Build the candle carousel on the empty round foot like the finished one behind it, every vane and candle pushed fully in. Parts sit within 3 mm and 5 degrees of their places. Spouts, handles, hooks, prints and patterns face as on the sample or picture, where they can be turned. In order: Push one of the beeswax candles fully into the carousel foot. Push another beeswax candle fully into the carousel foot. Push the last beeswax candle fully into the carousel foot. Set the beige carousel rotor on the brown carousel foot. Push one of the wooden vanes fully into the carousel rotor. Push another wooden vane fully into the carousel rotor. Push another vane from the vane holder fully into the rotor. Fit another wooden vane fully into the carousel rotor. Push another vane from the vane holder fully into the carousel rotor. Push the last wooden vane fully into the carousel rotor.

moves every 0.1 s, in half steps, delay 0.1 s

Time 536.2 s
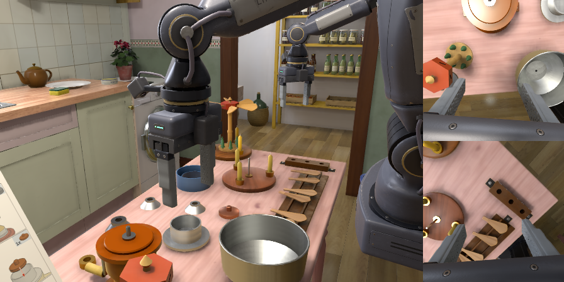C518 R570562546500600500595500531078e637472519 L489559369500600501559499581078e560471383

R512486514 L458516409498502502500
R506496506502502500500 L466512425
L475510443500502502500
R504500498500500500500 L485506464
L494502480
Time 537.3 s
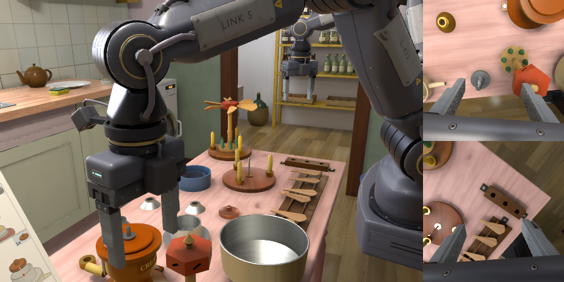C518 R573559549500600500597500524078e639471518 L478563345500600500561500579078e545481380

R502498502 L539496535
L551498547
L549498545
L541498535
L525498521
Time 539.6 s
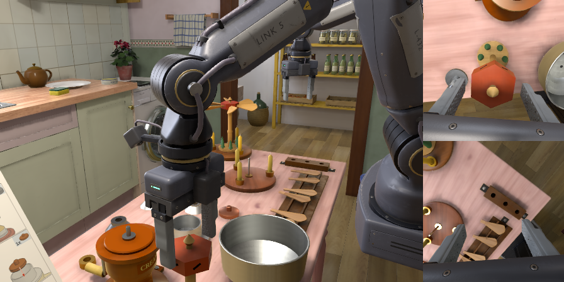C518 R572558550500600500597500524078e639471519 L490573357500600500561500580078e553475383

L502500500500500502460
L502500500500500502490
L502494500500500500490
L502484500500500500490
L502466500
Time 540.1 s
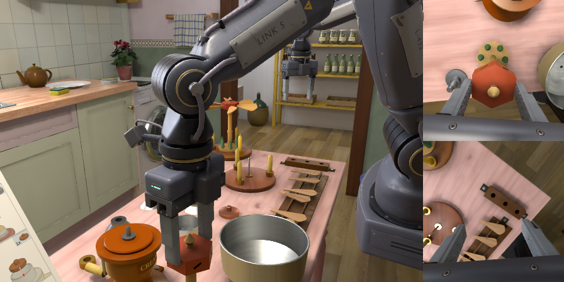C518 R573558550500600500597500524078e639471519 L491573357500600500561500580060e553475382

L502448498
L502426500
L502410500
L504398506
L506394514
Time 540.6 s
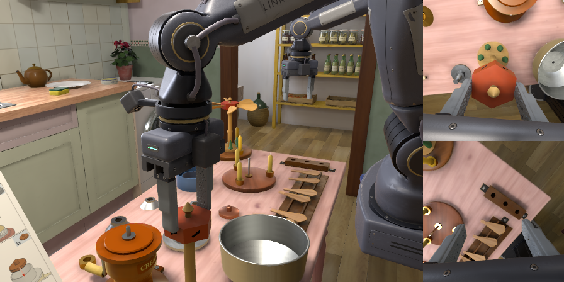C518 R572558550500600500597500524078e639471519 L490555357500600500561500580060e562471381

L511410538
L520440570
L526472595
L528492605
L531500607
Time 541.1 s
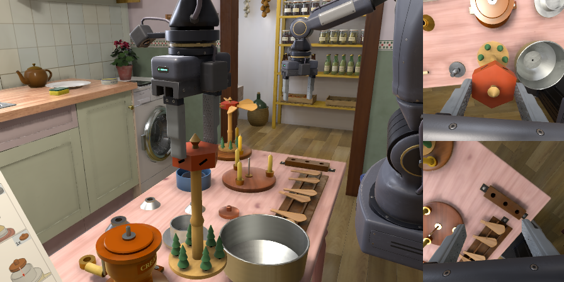C518 R573558550500600500597500524078e639471518 L494539371500600500561500580060e571469379

L531502607
L529504607
L529504609
L529502607
L529502609
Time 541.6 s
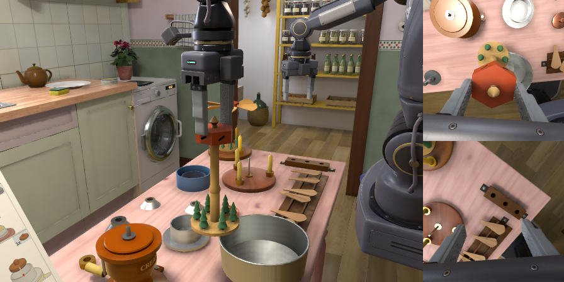C518 R573558550500600500597500524078e639471519 L501540399500600500561500580060e575468377

L528502605
L531502607
L531502609
L529502607
L529502607
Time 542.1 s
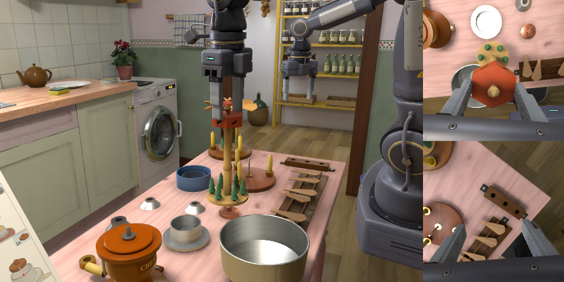C518 R573558550500600500597500524078e639471518 L508541428500600500561500580060e570468383

L528502605
L528502605
L529502607
L528502605e482506572
L531502609
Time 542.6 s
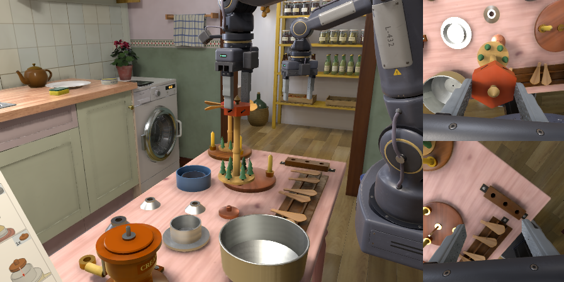C518 R573558550500600500597500524078e639471518 L514542456500600500561500580060e563468397

L528502605
L529502607
L526502605
L528502605
L529504607
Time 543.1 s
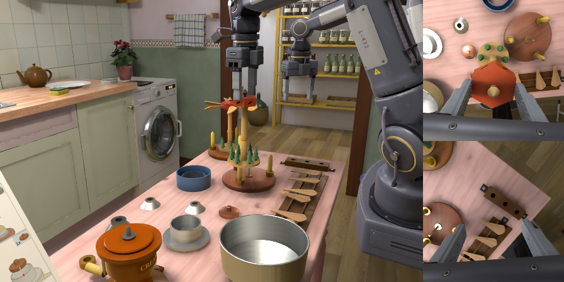C518 R573558550500600500597500524078e639471518 L521543485500600500561500580060e559472418

L528504605
L526506595
L522510578
L513512548
L507510524
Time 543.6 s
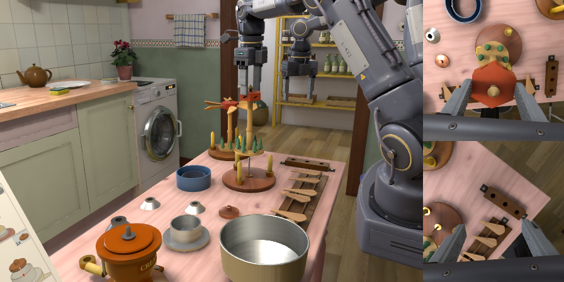C518 R573559550500600500597500524078e639471518 L528545511500600500561500580060e559481439

L502506506
hold
hold
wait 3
L500498494
hold
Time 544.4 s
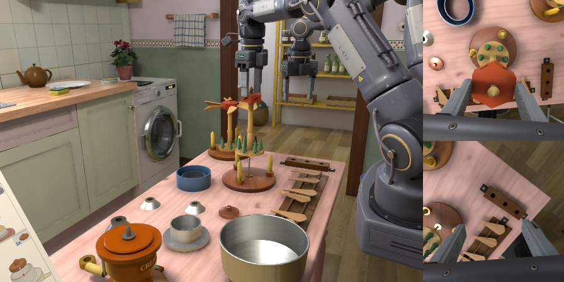C518 R573558550500600500597500524078e639471518 L529547515500600500561500580060e559483442

hold
hold
L500508498
L498516498
L498520498
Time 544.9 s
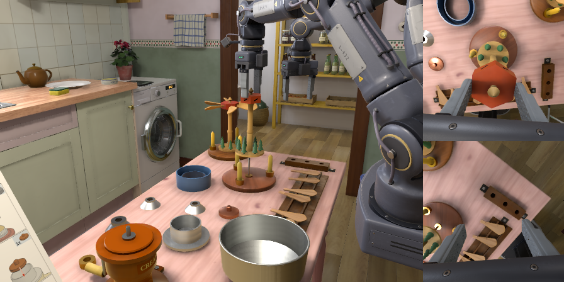C518 R573558550500600500597500524078e639471518 L528549515500600500561500580060e559483442

L500520496
L502518496
L502518498
L500514498
L500514496
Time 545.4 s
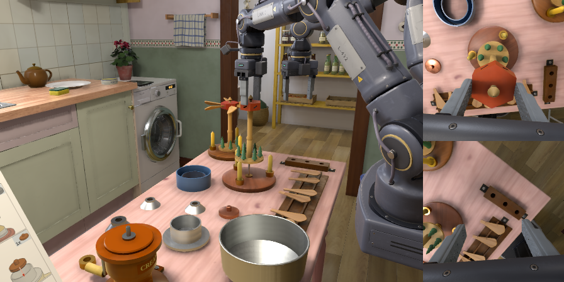C518 R573558550500600500597500524078e639471518 L528554515500600501561500580060e558483442

hold
hold
hold
L500514498
L502532498
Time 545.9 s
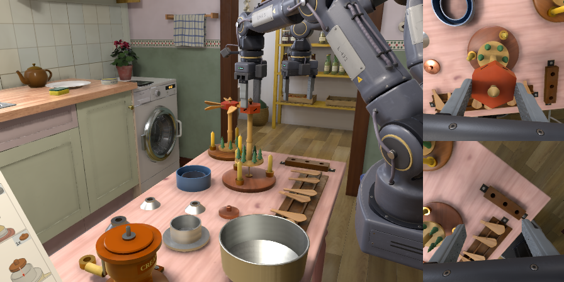C518 R573558550500600500597500524078e639471518 L528556515500600501561499580060e558483442

L502548498
L502550496
L500538496
L500522498
L502508498
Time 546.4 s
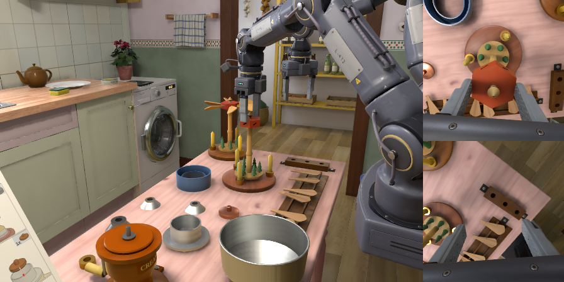C518 R573558550500600500597500524078e639471518 L528567515500600500561500580060e556485444

hold
hold
hold
L500498498500500498510
L502498498500500500509
L502498498500500500500
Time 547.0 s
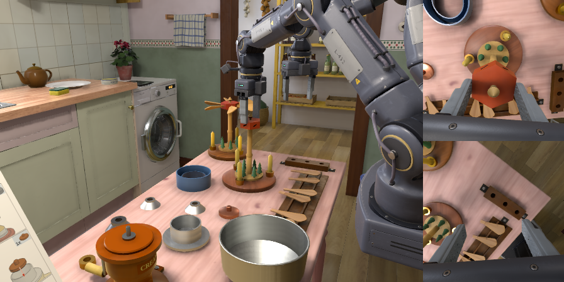C518 R573558550500600500597500524078e639471518 L528568515500600500561500580060e556486445

hold
L500496496
L500486496
L500470498
L502446498
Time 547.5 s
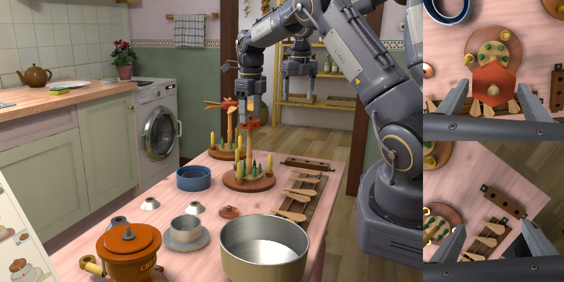C518 R573558550500600500597500524078e639471518 L528567514500600500561500580069e556486444

L504438496502502502500
L518480488508508508500
R498498496 L531536477516514514500
R486498494500506500500 L543568469520516518500
R466496491500512500500 L545576467522518519500
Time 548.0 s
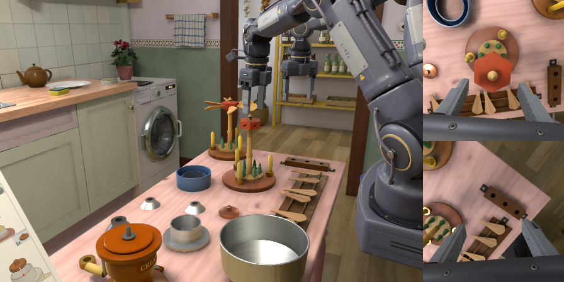C518 R573558550500600500597500524078e639471518 L532562513495600506565499576069e560480438

R434494488500522500500 L545576469524520519500
R408492486500532500500 L545576471522520519500
R394490483500536500500 L545576471522518519500
R392490483502538500500 L545574473522518519500
R390490481502538502500 L547578473524520519500
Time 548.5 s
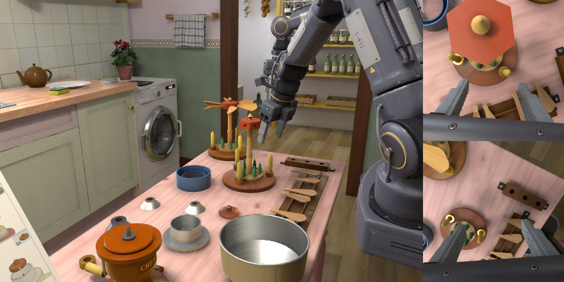C518 R551557547500600500600500499078e619477519 L544584504479593530578497562069e571473434

R390490481500538502500 L543578475522520517500
R394490483500538502500 L532562483518516516500
R392492483500536502500 L518548492516512514500
R406492484500530502500 L506528498512508510500
R424494486500526500500 L502514498
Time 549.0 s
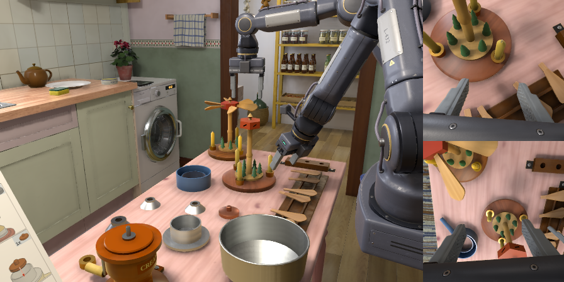C518 R525555543500600500595500468078e599488516 L552600500473584547586500551069e597481452

R452494491502518500500 L502504498502502502500
R476496495502508502500
R494496498
hold
R500498500500500500500
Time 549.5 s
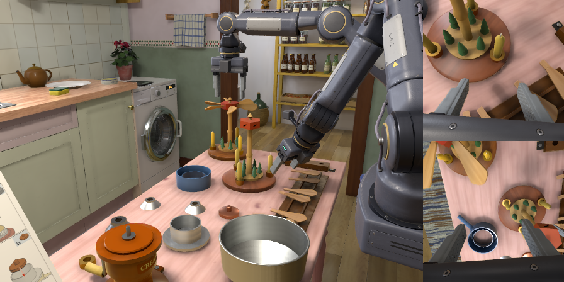C518 R514554540500600500590500456078e588497514 L552602500472582550587500549069e602484455

hold
hold
R502498498
hold
R502498496 L502500500
hold
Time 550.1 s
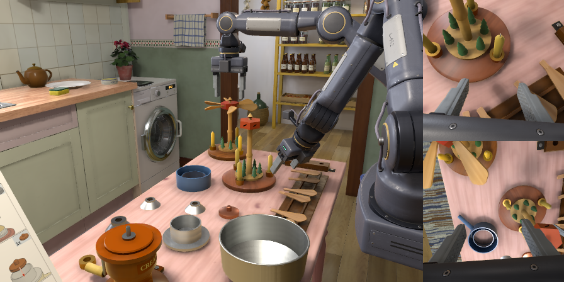C518 R513554541500600500590500456078e587498514 L552602500472582550587500549069e602484455

L502500500
hold
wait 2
B499498503
B496491510
B492481521
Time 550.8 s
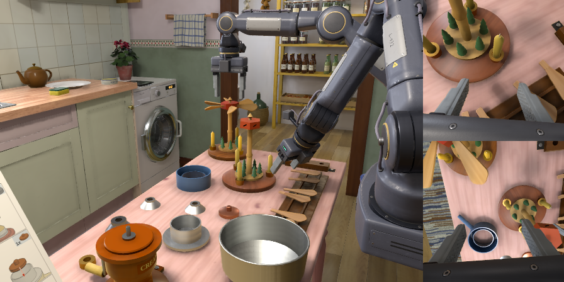C518 R513554540500600500590500456078e588498514 L552602500471582550587500549069e603485456

B488471532
B484461543
B482454552
B480447559
B478442565
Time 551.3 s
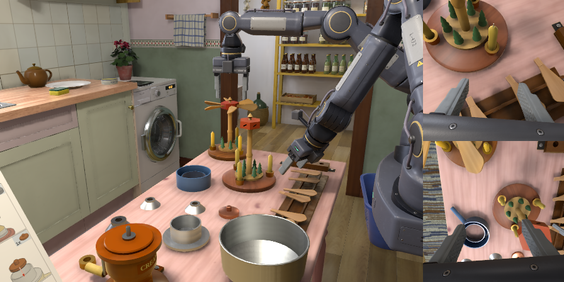C518 R515554534500600500595500468078e592498518 L559602499465582546580500560069e614484462

B477437570
B477436572
B476435573
B477437570
B478440568
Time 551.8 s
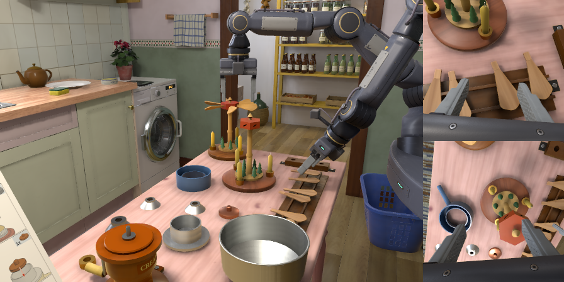C518 R520554524500600500600500493078e598498527 L572602501455582536562500578069e634485478

B479445562
B480449557
B483457548
B487467537
B490476527
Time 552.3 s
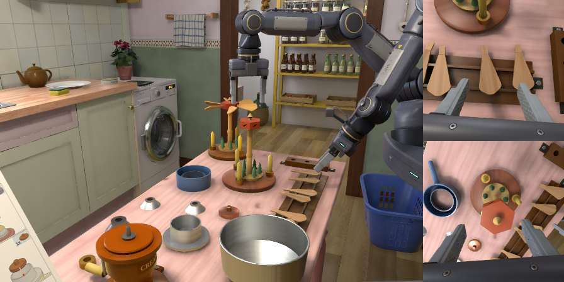C518 R527554516500600500599500515078e602498536 L582602505448582525544501590069e648485496

B494487516
hold
hold
hold
hold
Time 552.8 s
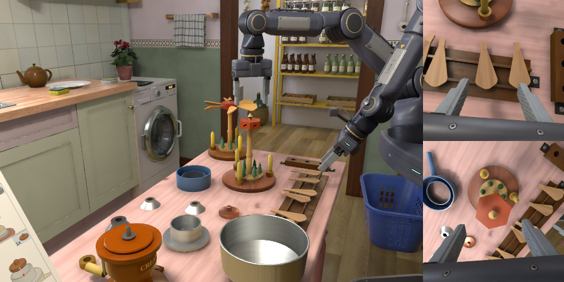C518 R528554513500600500598500520078e603498538 L584602505447582522539500592069e650485501

hold
hold
hold
R502502500500506500500 L492506500500500500479
R502504500500514500500 L480514500
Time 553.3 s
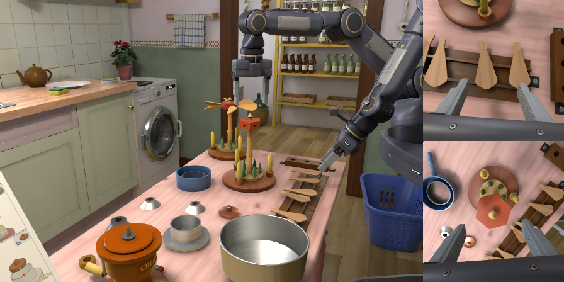C518 R528554514500600500598500520078e603498538 L584602506447582522539500592069e651485501

R502510502500524500500 L470522499
R502512502500532500500 L466522499
R502510502500534500500 L476516499
R500508502500528500500 L488508500
R502506502500520502500 L496502500
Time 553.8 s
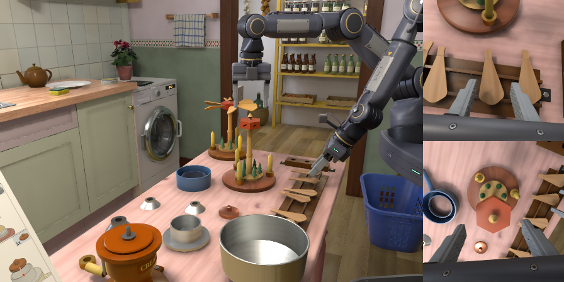C518 R528557514500600500600500495078e603498538 L577607506447582522539500592048e643489502

R502504500500512502500
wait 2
R502498500
hold
R502500500 L502502500
R504512500 L502510500
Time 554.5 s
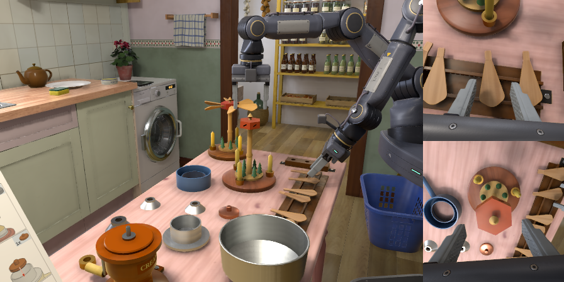C518 R528558514500600500599500488078e603497538 L576608506447582522539500592048e642490502

R504526500 L502520498
R504538500 L502526498
R502542500 L502528498
R502532500 L502522500
R504516500 L502514500
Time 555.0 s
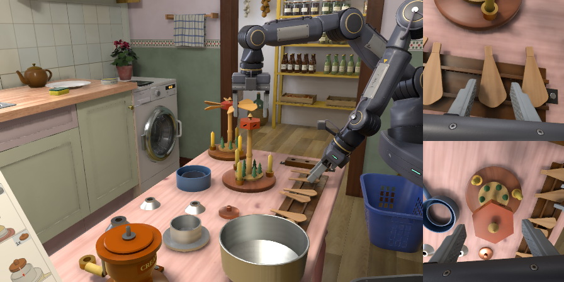C518 R528565515500600500599500488078e603498538 L576613506447582522539500592048e640495506

R504504498
hold
hold
hold
R502500500500500500460 L502498498502502500460
R502500500500500500460 L502498498502502500460
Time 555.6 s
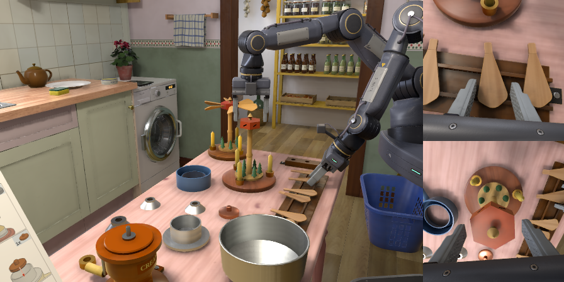C518 R528568514500600500599500488078e603498538 L576615506447582522539500592048e639497507

R502498500500500500460 L502500498500500500460
hold
L502498500500500500490
R502498498500502500460 L502498500500500500490
R502498498500502500490 L502498500500500500490
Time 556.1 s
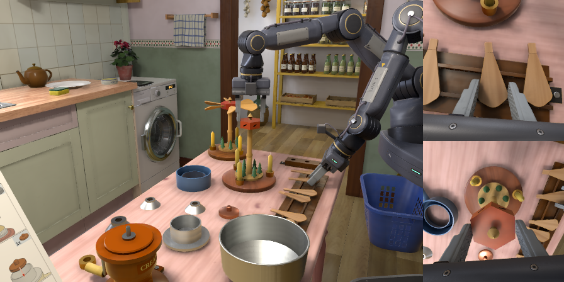C518 R528568515500600500599500488060e603498538 L576615506447582523539500592040e639496507

R502498498500500500490
R502498500500502500490
R504500500500522500500 L500488500
R504500500500542500500 L500472498502500500500e504478480
R504498498500550500500 L492450490510506496500e478446424
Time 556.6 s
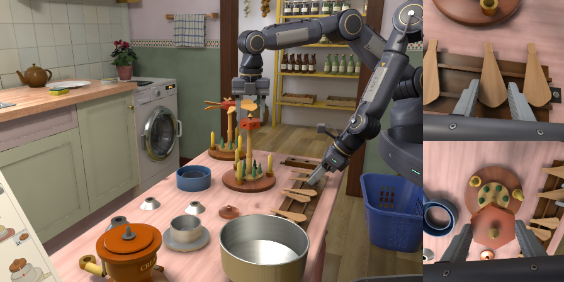C518 R528568515500600500598500481059e603498538 L576614506447582523539500592040e639496506

R502498498500548500500 L482430480520512492500e451426359
R502498498500532500500 L473424475524514489500e444426315
R502498498500514500500 L473426479524514491500e453446307
L472432485522512493500e468470327
L466436489520510494500e485486380
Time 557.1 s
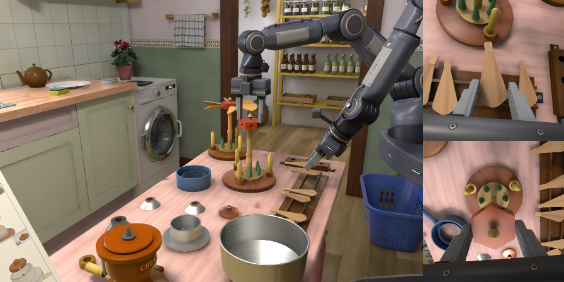C518 R528568514500600500587500451059e603498536 L571598502456580540547483587040e631480472

L468446491518510494500e499496442
L470448493518512494500
L460440499522514491500
L448428501526516489500
L454434505524514489500
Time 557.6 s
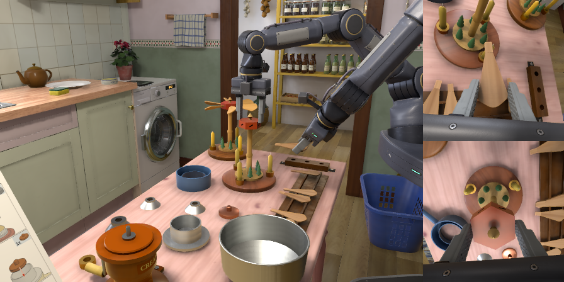C518 R528568514500600500587500451059e603498536 L562582500465573558554465577040e630478455

L468446509518510492500
L482464508512506496500
L492480506506504498500
L500490504
hold
